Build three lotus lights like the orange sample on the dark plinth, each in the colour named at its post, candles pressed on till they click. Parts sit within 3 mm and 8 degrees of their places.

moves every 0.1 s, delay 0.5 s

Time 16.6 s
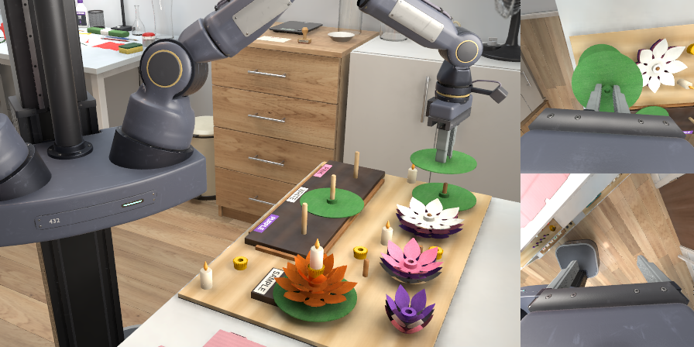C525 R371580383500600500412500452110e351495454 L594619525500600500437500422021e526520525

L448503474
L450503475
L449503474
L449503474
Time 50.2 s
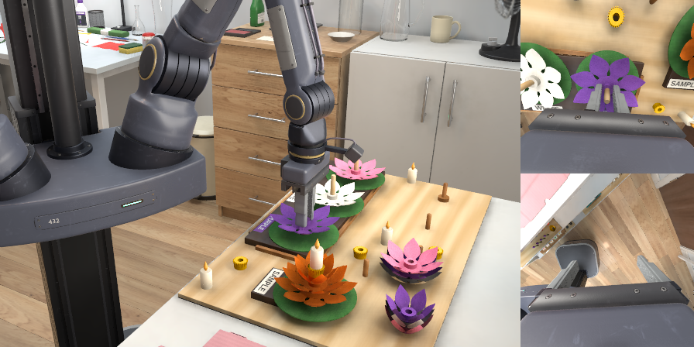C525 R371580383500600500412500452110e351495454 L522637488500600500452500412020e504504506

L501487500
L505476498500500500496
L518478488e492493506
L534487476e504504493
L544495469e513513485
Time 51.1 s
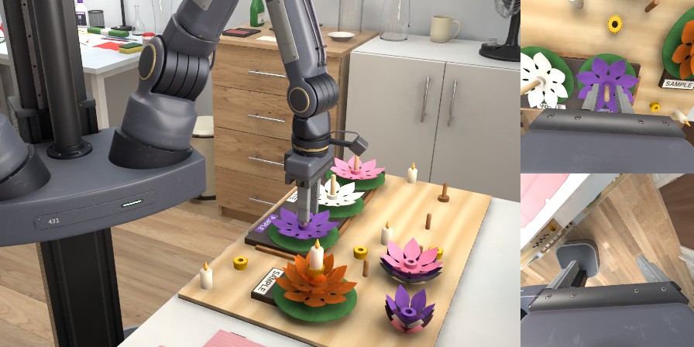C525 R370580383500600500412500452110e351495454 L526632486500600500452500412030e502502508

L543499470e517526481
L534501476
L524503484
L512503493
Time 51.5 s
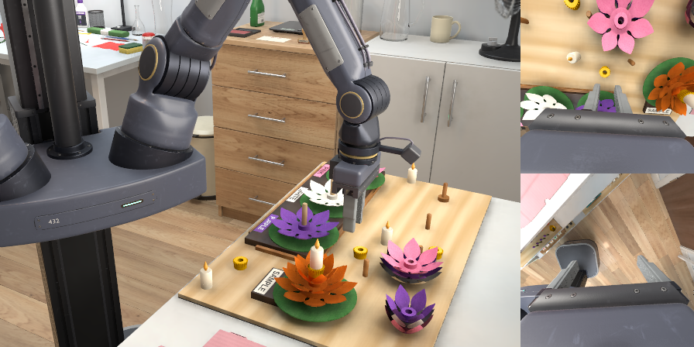C525 R371580383500600500412500452110e351495454 L545630472500600501452500412026e508509501

hold
hold
hold
L499508501
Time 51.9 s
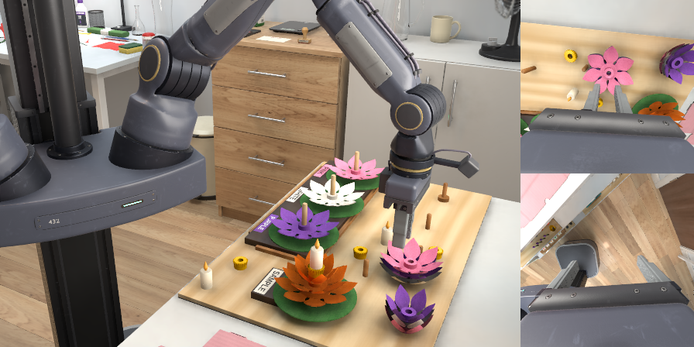C525 R371580383500600500412500452110e351495454 L563630460499600501452500412026e516519493

L499516501
L499519501
L499515500
L499509501
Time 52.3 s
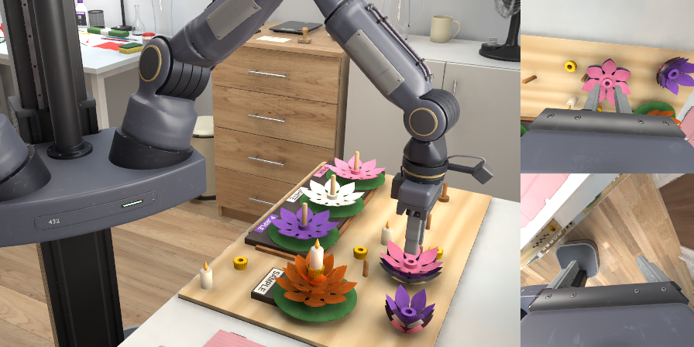C525 R371580383500600500412500452110e351495454 L566631458500600500452500412026e517522492

hold
hold
L500499501500500500491
hold
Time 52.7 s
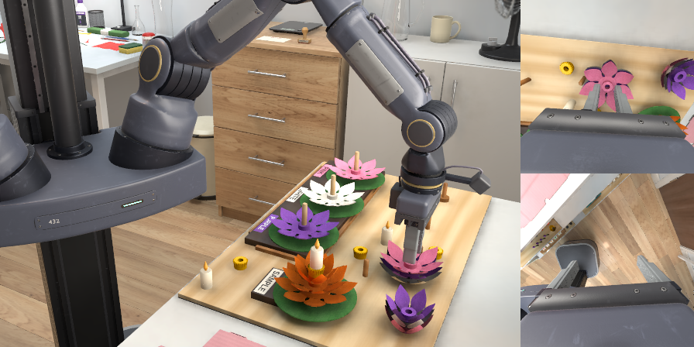C525 R371580383500600500412500452110e351495454 L566637458500600501452500412026e519524491

hold
hold
hold
L499500500500500500496
hold
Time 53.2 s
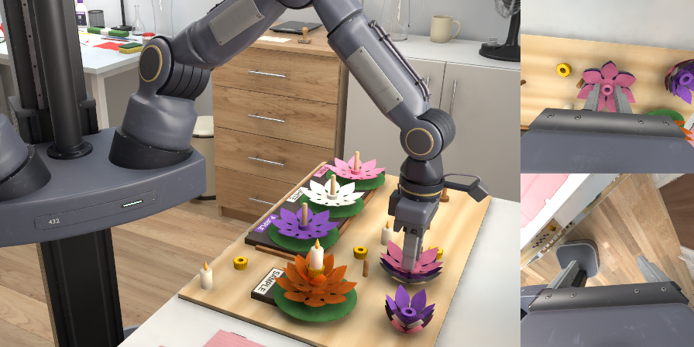C525 R371580383500600500412500452110e351495454 L566639458500600500452500412026e519526490

hold
hold
L500487501
L499474503
L498463514
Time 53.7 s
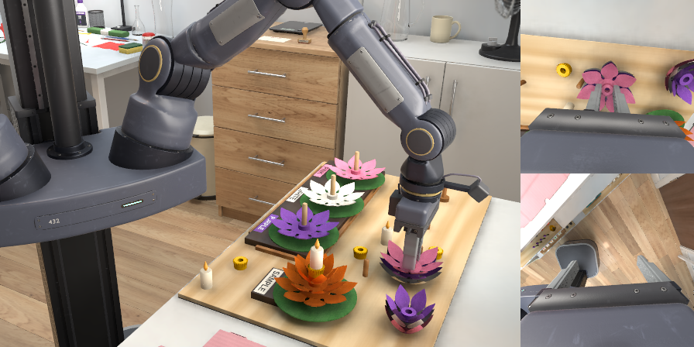C525 R371580383500600500412500452110e351495454 L566639458500600501452500412021e519526490

L496462528500501500500
L496471543500502500500
L495485553500502500500
L494493557500502500500
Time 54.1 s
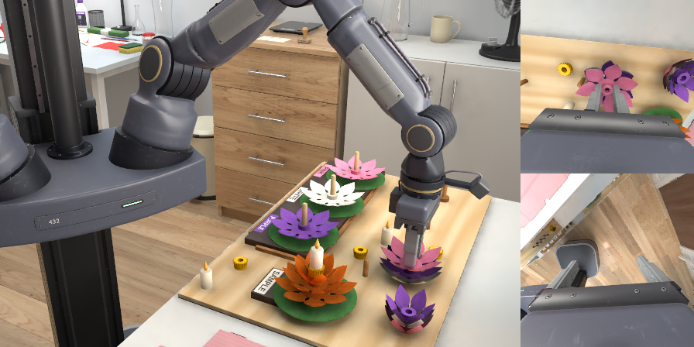C525 R371580383500600500412500452110e351495454 L566636458500600500452500412020e519525490

L493494559
L493494558500502501500
L494494558
L494495557500502500500
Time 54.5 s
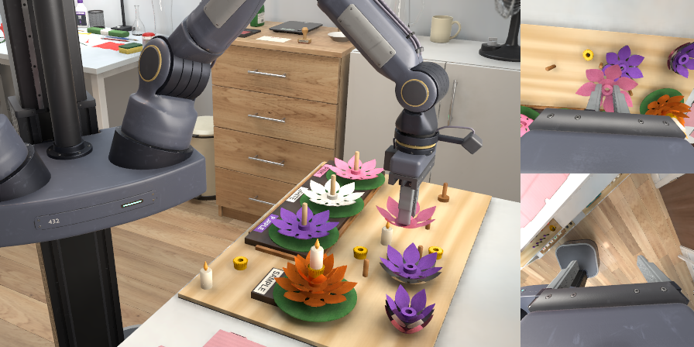C525 R371580383500600500412500452110e351495454 L564623471500600500450500413020e514514500

L494494559
L494494557501502500500
L493494556
L493494558500502500500
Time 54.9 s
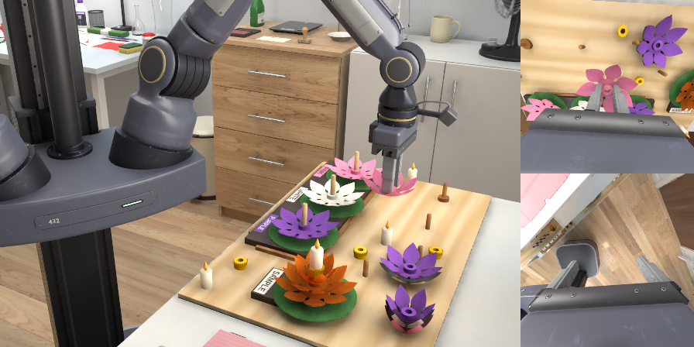C525 R371580383500600500412500452110e351495454 L562621495500600500448500415020e511507515

L494495559
L494498556500501500500
L494503551501502500500
L496512534
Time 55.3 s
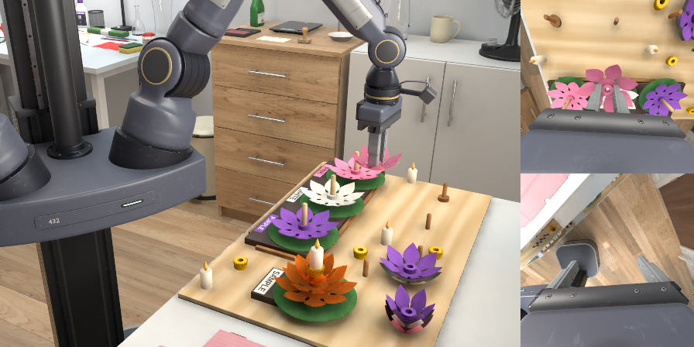C525 R371580383500600500412500452110e351495454 L560619520500600500445500416020e508503527

L498519518
L499514506
hold
L499500501
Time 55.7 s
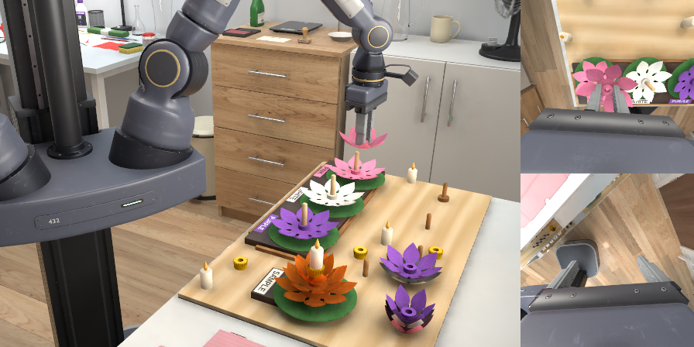C525 R371580383500600500412500452110e351495454 L557617544500600500444500417020e505501535

hold
L499500500500499500500
L500499500500496500500
L500499500500492500500
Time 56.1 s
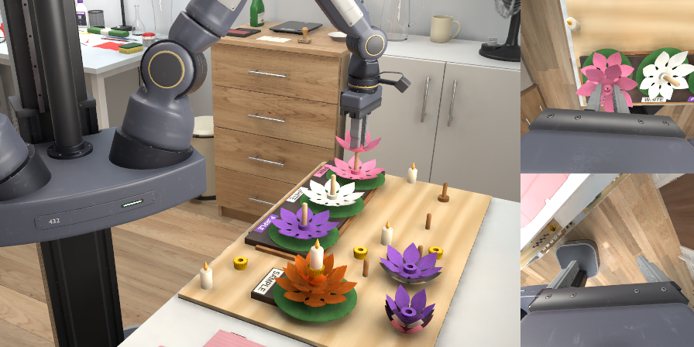C525 R371580383500600500412500452110e351495454 L557623551500600500443500418020e509504536

L500500500500489500500
L499501500500489500500
L499503501500492500500
L499507501500496500500
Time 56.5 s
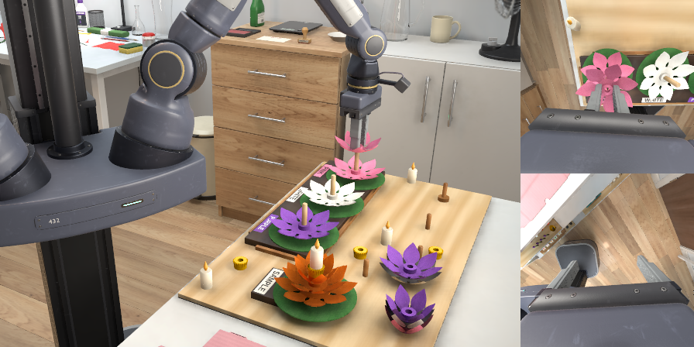C525 R371580383500600500412500452110e351495454 L557623551500600500444500417020e509504536

L499512501
L499517500
L499521500
L499523501
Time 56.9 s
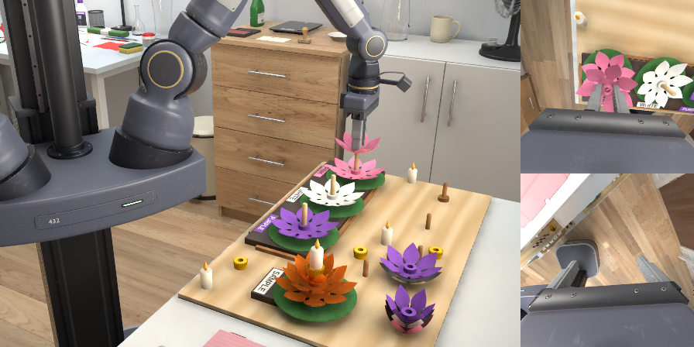C525 R371580383500600500412500452110e351495454 L557624551500600501456500410020e510505535

L499514501
L500505500
hold
L499499501
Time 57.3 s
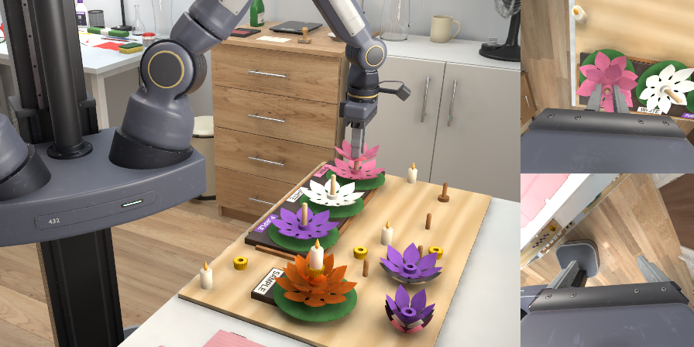C525 R371580383500600500412500452110e351495454 L557630550500600501458500409020e513507535

hold
L499499501499499500500
hold
L500501500500500500500
L500502500500500500510
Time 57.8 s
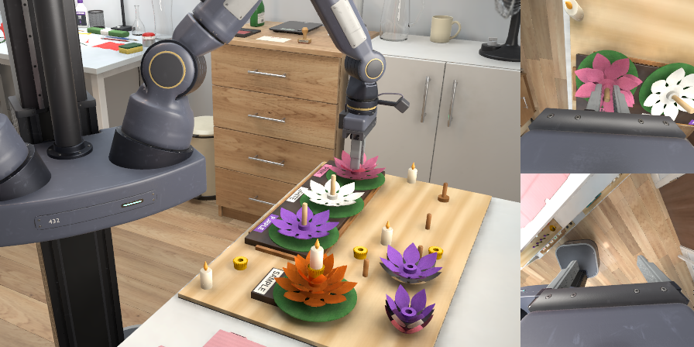C525 R371580383500600500412500452110e351495454 L557635550500600501458500409020e517511535

L499501500500500500506
hold
hold
hold
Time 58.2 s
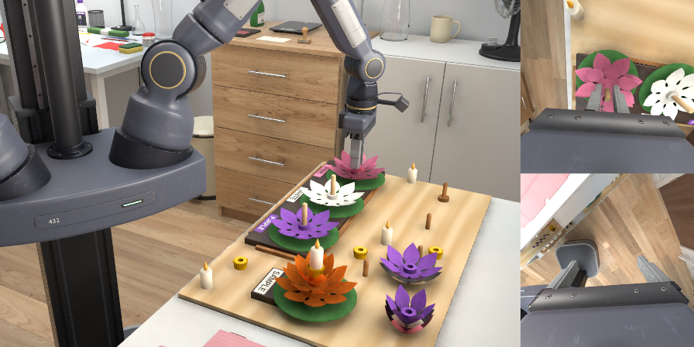C525 R371580383500600500412500452110e351495454 L557635551500600500459500409020e517511535

hold
hold
hold
L499488501
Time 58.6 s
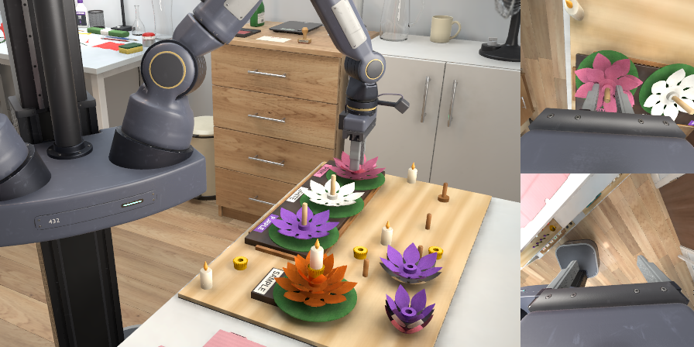C525 R371580383500600500412500452110e351495454 L557636551500600500459500409027e518511535

L500476501
L500463498
L500458492
L501467476
L503484460
L505498450
